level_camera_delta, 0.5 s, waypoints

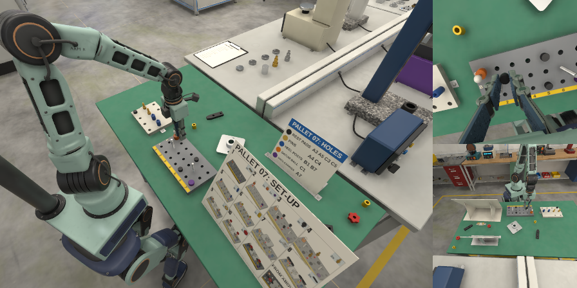R -162 688 627, -1 100 1, 62 1 -79, 19. Base. Camera 1655, -1 77 64, 100 2 0

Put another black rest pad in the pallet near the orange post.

R515539487500500499481
